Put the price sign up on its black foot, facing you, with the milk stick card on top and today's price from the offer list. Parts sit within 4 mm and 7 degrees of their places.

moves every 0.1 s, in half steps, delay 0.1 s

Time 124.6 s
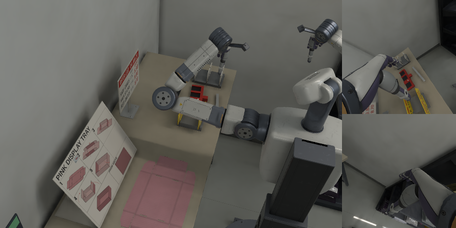C545 R684764626500600500528500596096t515488623i521606624m504606625r487607622l472604602e736744550 L574758592500600500472500404096t515512623i521394624m504394625r487393622l472396602e511762536

hold
B500500502
B501500508
B502500516
B503500524
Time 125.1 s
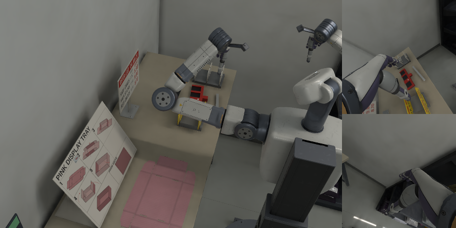C545 R681764627500600500526500596096t515488623i521606624m504606625r487607622l472604602e734744553 L572758591500600500474500404096t515512623i521394624m504394625r487393622l472396602e509762534

B503500532
B504500540
B505499547
B507499554
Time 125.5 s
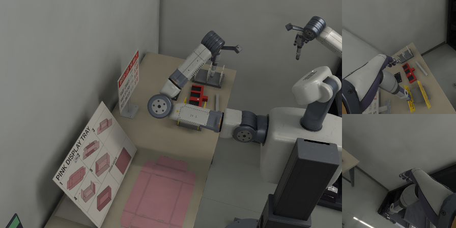C545 R665764633500600500516500599096t515488623i521606624m504606625r487607622l472604602e726744564 L560758584500600500485500401096t515512623i521394624m504394625r487393622l472396602e504762521

B508499560
B508499567
B508498571
B509497576
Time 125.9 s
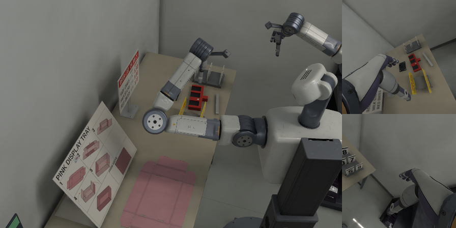C545 R636764638501600500497500600096t515488623i521606624m504606625r487607622l472604602e709744582 L542759571500600500503500400096t515512623i521394624m504394625r487393622l472396602e500762498

B510497580
B510496582
B510495586
B511494587
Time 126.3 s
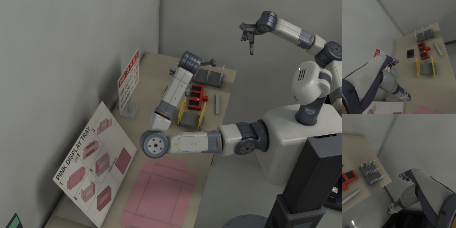C545 R601764636501600500473500596096t515488623i521606624m504606625r487607622l472604602e685744599 L526759549500600500527500404096t515512623i521394624m504394625r487393622l472396602e501762468

B510494587
B510493588
B509493587
B508492584
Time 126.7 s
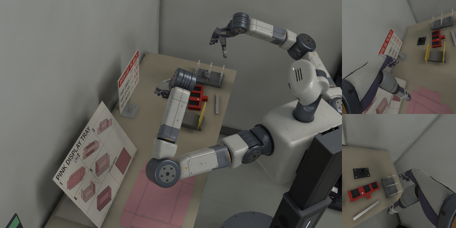C545 R570764628501600500453500588096t515488623i521606624m504606625r487607622l472604602e663744609 L516759526500600500547500412096t515512623i521394624m504394625r487393622l472396602e508762445

B507492582
B506492578
B506493574
B505493570
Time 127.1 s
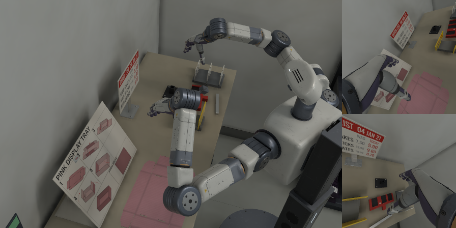C545 R538764608501600500431500573096t515488623i521606624m504606625r487607622l472604602e630744614 L512758496500600500569500427096t515512623i521394624m504394625r487393622l472396602e529762413

B504493564
B503494558
B502495553
B502495545
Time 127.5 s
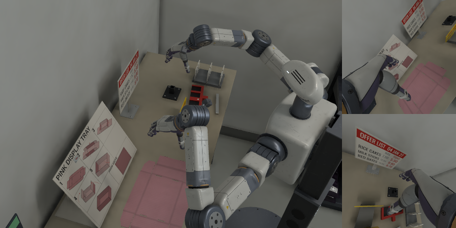C545 R521764591501600500420500560096t515488623i521606624m504606625r487607622l472604602e610744613 L515758475500600500580500440096t515512623i521394624m504394625r487393622l472396602e545762397

B502496538
B501497530
B500498522
B500498514
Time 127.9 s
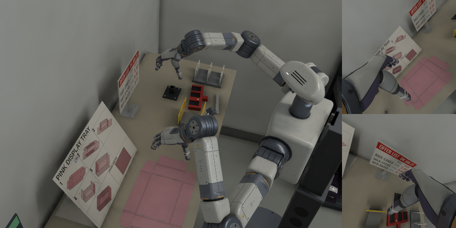C545 R513764580500600500415500552096t515488623i521606624m504606625r487607622l472604602e600744610 L518759465500600500585500448096t515512623i521394624m504394625r487393622l472396602e556762389

hold
hold
hold
B500500501 E493499
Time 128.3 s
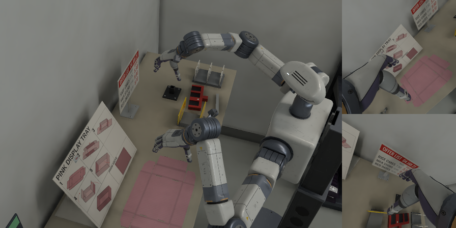C545 R513764579500600500414500551096t515488623i521606624m504606625r487607622l472604602e599744610 L519758464500600500586500449096t515512623i521394624m504394625r487393622l472396602e557762388

E474498
E444496
E410493
E380490
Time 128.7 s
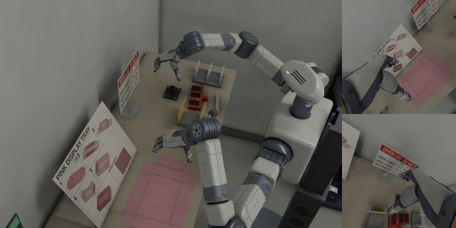C545 R513764578500600500414500551096t515488623i521606624m504606625r487607622l472604602e599744610 L519758463500600500586500449096t515512623i521394624m504394625r487393622l472396602e557762388

E357488
E345488
E343488
E352488
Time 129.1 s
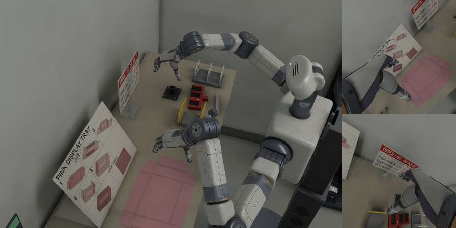C545 R513764579500600500414500551096t515488623i521606624m504606625r487607622l472604602e599744610 L519758463500600500586500449096t515512623i521394624m504394625r487393622l472396602e557762388

E372490
E400492
E435495
hold
